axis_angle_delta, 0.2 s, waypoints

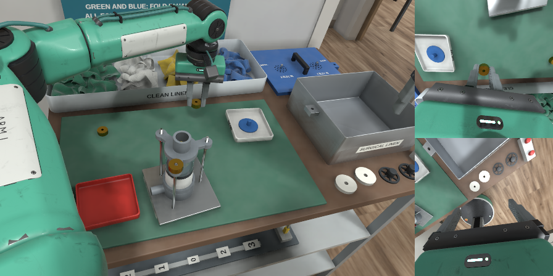R 571 -220 259, 0 0 -100, 0 -100 0, 110. L 667 238 109, -1 -1 -100, -17 98 -1, 23. Base. Camera 77 190 591, 70 1 -72, 13 -98 12

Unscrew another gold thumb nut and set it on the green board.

right position: 0.0 0.0 0.0
left position: 3.5 -0.9 -3.9; rotation: -0.01 -0.04 -1.00 22.3; gripper: 1.3
base: 0.0 0.0 0.0
